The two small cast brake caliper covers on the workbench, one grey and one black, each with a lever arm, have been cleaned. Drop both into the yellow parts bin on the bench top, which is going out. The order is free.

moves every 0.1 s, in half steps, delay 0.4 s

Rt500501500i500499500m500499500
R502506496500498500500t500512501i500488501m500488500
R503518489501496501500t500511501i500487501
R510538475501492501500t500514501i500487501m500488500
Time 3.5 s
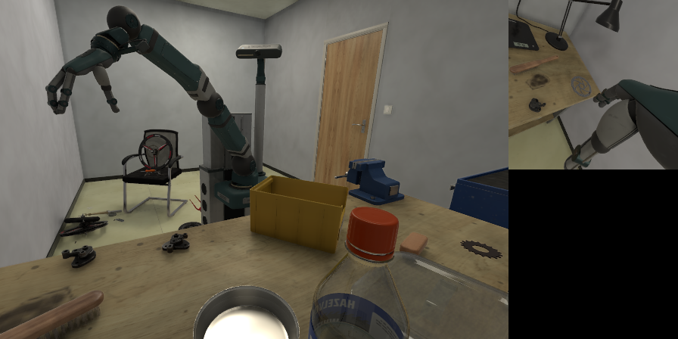C516 R406508395499600501444500417096t515488623i521606624m504606625e461505482

R515560460501488504500t500512500i500489500m500488500
R520578447503484506500t500506500i500497500m500498500
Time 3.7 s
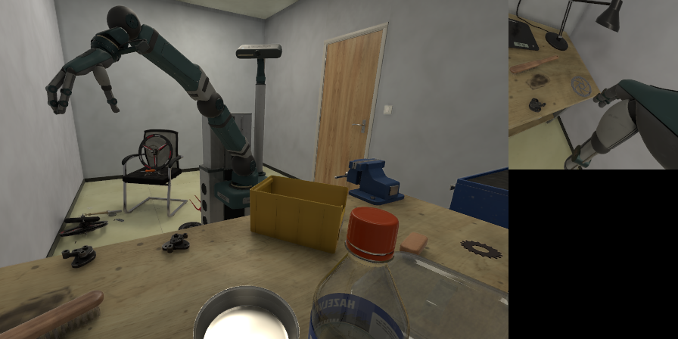C516 R406508395499600501444500417096t515489623i521604625m504606625e461505482

R523586442503482506500t501519499i500488499m500494499
R523590439503482506500t500505500i500498500m500498500
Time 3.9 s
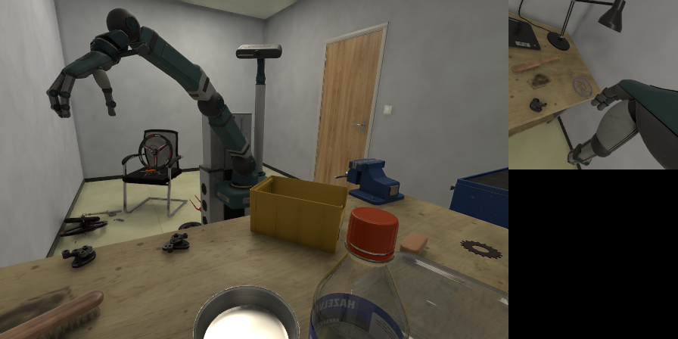C516 R406511393499600501446500416081t515498624i521594625m504596625e462504482

R523592439501482507500t501518498i500488499m500492499
R525592438501484507500t499494500i500503500m500498500
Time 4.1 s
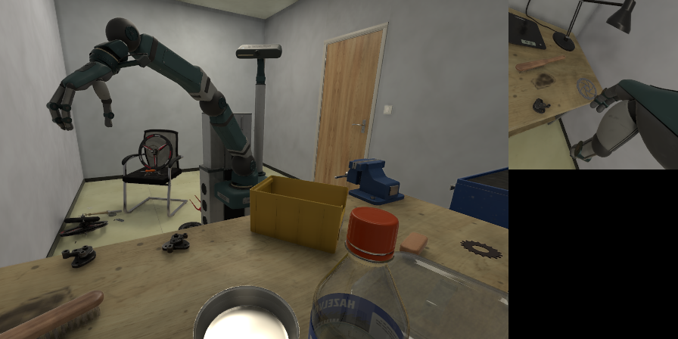C516 R408518388497600502450500413068t515505624i521587626m504589625e464503483

R523590439501484507500m500499500
R525592440503484506500
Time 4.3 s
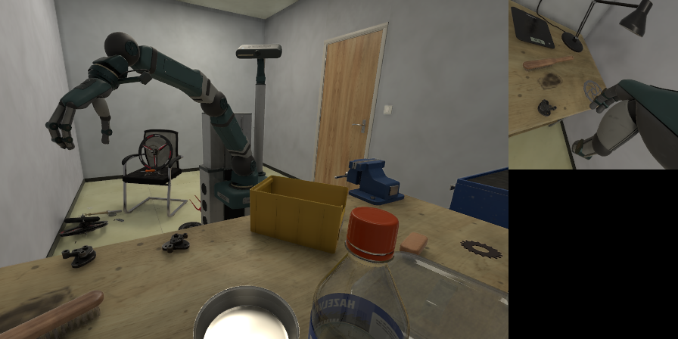C516 R410528382495600503456500410058t516513624i521583625m504588625e465504481

R525592440503484506500t500495500
R521584446501486507500
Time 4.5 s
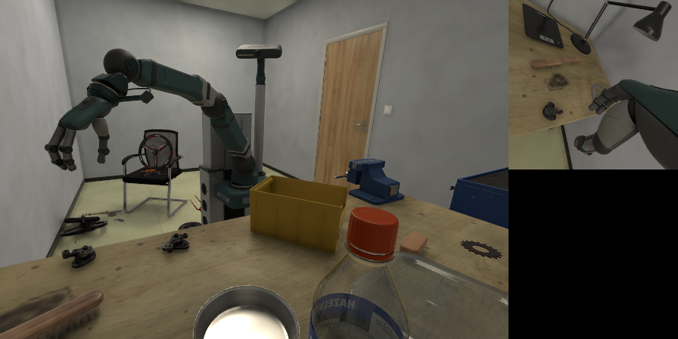C516 R413538376492600503462500407048t516519624i521579625m504584625e465505479

R517572456500488506500
R514554468500492503500
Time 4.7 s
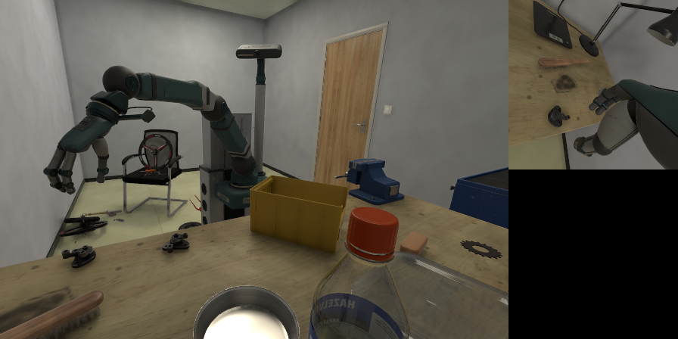C516 R415548369489599503468500405057t515512624i521583625m504585625e466508475

R511536479500494503500
R505518490
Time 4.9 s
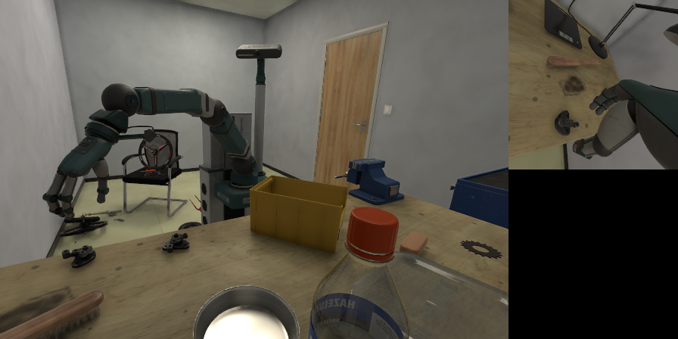C516 R417558363487599504474500403060t515510624i521584625m504585625e465511471

hold
hold
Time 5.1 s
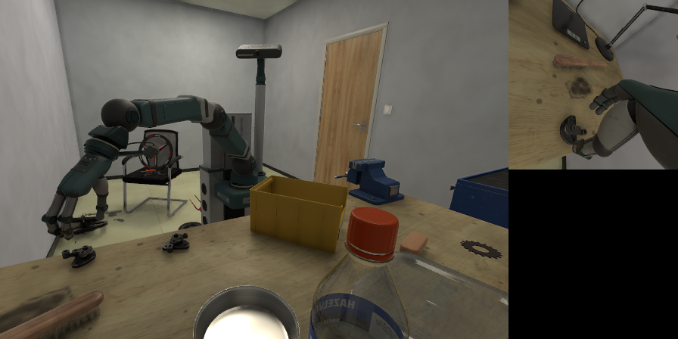C516 R419565359485599503478500402060t515509624i521584625m504585625e465515467

R500500500
R500508500501498501500
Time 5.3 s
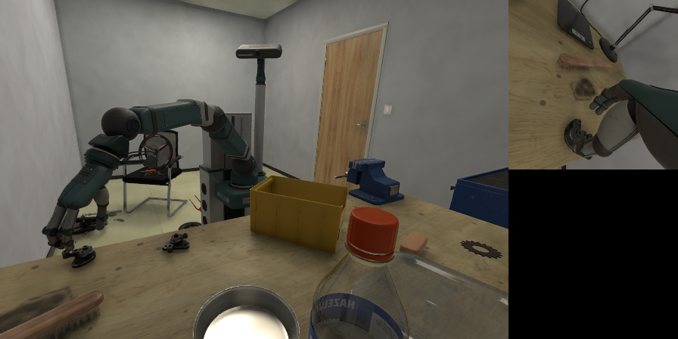C516 R419568357484599503480500402060t515509624i521584625m504585625e465517466

R500520500501494504500
R497536500501494504500
R494544503501496504500
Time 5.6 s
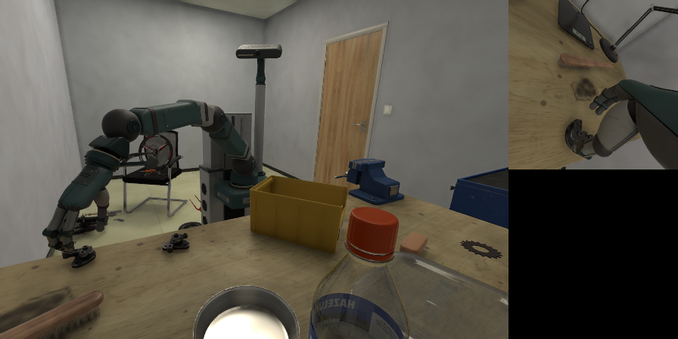C516 R420568357484599503480500402060t515509624i521584625m504585625e465517465

R493544501
R494536503t500504500i500496500m500495500
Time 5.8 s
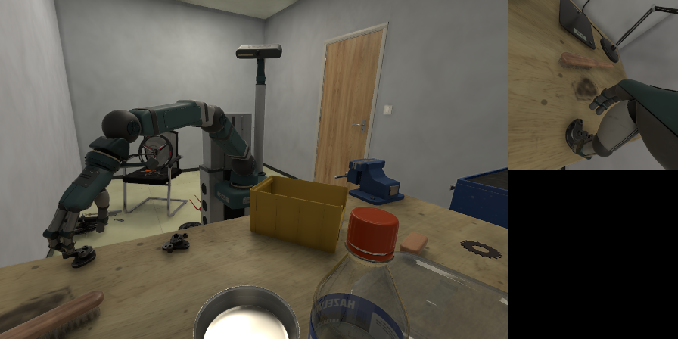C516 R419570357483599503481500402060t515509624i521584625m504585625e465517465

R496524501t500505500i500497500m500499500
R499514501t500504500i500496500m500496500
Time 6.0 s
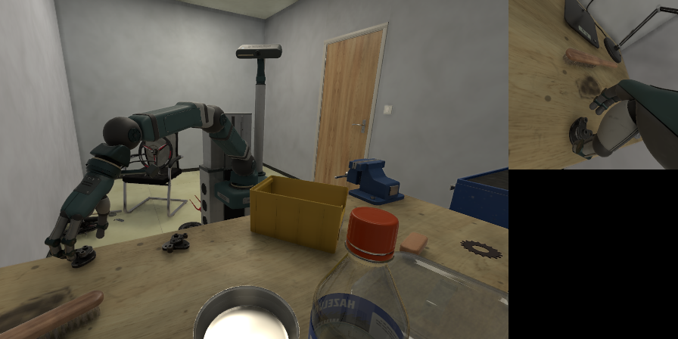C516 R419574357482598503483500401060t515509624i521584625m504585625e465517465

Rt500504500m500499500
R499506501t500507500i500495500m500497500
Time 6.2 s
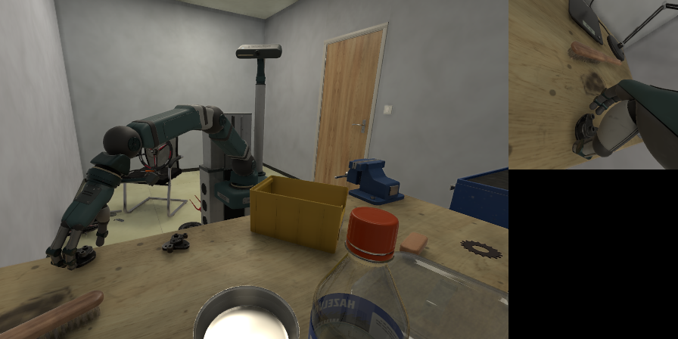C516 R418579357481598503484500401060t515509624i521584625m504585625e465518465

Rt501511499i500492500m500496500
Rt500504500i500495500m500495500
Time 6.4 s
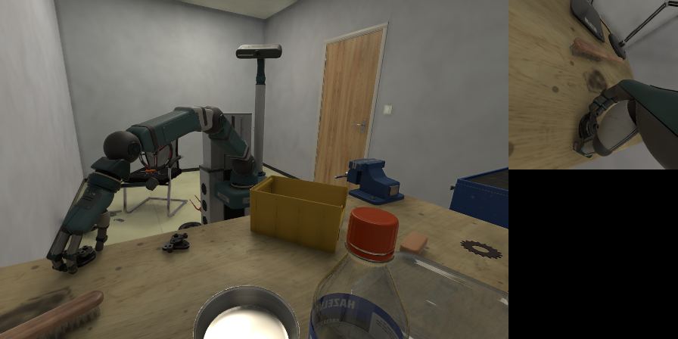C516 R418580357481598503484500401055t515512624i521582625m504582625e465518465

Rt500496500i500495500m500499500
Ri500495500m500501500
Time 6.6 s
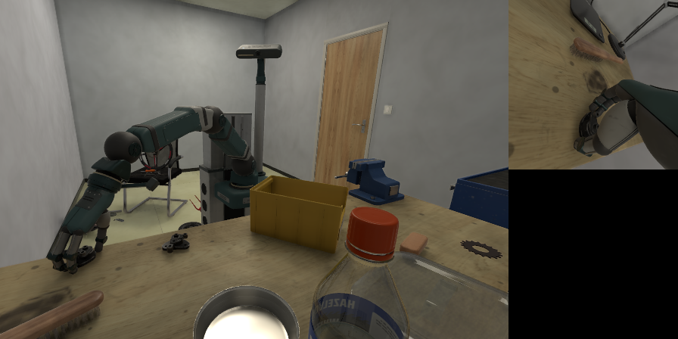C516 R418580357481598502484499401052t515514624i521581625m504581625e465518465

Rm500501500
hold
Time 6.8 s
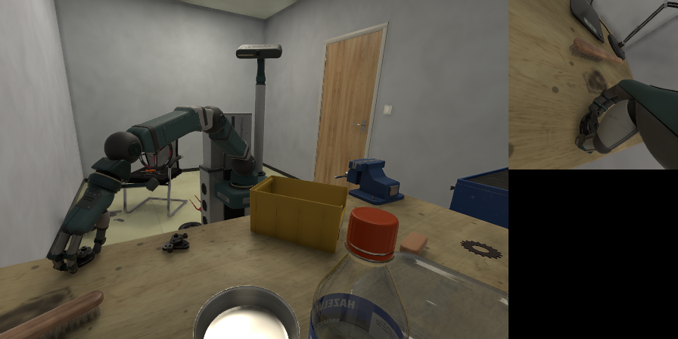C516 R418580357481598502483499401045t516519624i521579625m504580625e465518465

Ri500495500
hold
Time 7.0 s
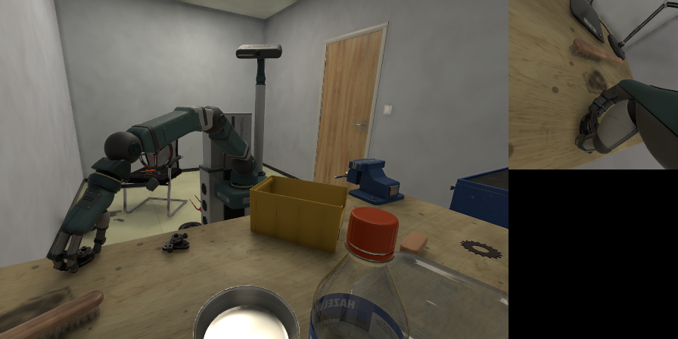C516 R418580357481598502483499401047t515517624i521579625m504579625e465518465

hold
Ri501494500
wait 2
Ri500493499
hold
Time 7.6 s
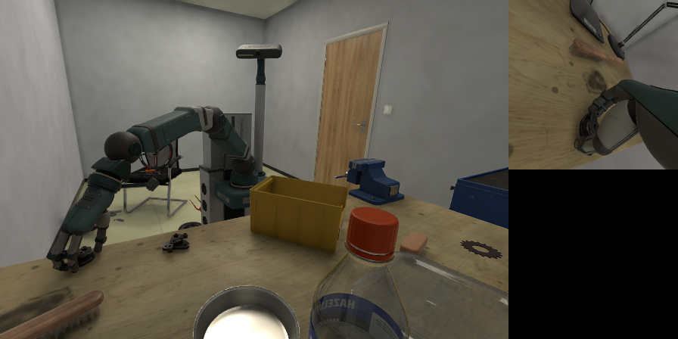C516 R418580357481598502483499401049t515515624i521577626m504580625e465518465

hold
Rt500502500i500498500m500499500
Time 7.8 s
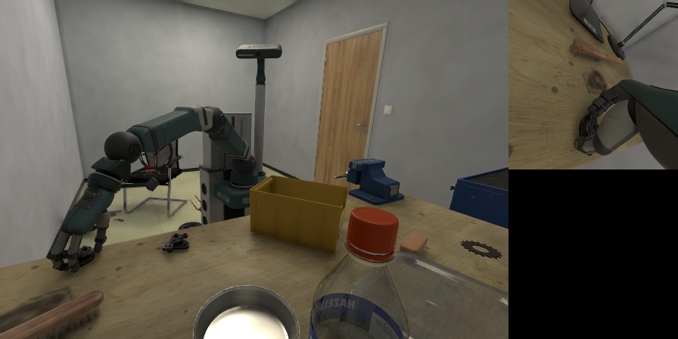C516 R418580357481598502483499401048t515515624i521576626m504580625e465518465

Rt500507500i500496500m500498500
Rt501511499i500493499m500496499
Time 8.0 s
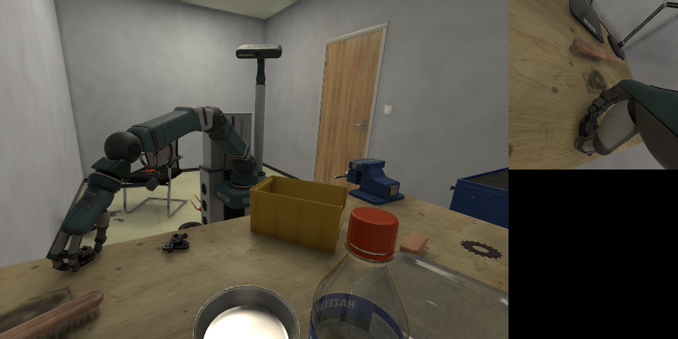C516 R418580357481598502483499401048t515515624i521575626m504580625e465518465

Rt501511498i500492498
Rt500510498i500489498m500496499
Rt500509499
